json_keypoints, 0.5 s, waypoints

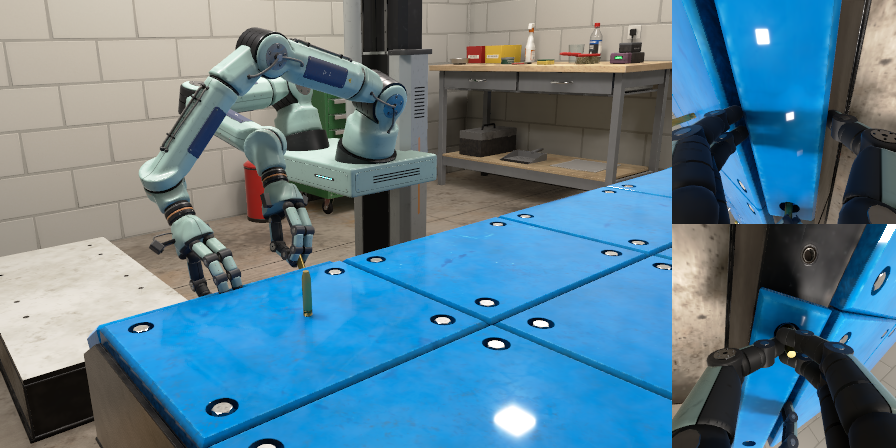R 466 411 43, 11 57 -81, -21 81 54, 0, tips 0 -9 175, 15 -1 173, -15 4 174. L 665 433 13, -10 62 -78, -1 -79 -62, 103, tips 0 64 176, 15 -63 178, -15 -61 178. Camera 1138 1494 483, -56 -78 -28, -80 59 -3
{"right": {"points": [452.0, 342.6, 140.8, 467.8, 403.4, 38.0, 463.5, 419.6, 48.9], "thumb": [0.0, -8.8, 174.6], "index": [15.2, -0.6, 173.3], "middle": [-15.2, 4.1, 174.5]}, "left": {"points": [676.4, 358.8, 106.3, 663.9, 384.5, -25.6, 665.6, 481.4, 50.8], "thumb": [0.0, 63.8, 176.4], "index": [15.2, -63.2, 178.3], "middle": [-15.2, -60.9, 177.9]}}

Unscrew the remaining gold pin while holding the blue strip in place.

{"right": {"points": [450.3, 344.4, 142.3, 472.2, 396.4, 34.2, 457.7, 430.7, 56.5], "thumb": [0.0, -20.0, 176.9], "index": [15.2, 27.9, 180.2], "middle": [-15.2, 25.0, 179.5]}, "left": {"points": [676.5, 362.6, 106.9, 664.4, 394.4, -20.2, 665.6, 479.1, 46.8], "thumb": [0.0, 52.0, 177.3], "index": [15.2, -61.0, 178.5], "middle": [-15.2, -55.4, 178.2]}}
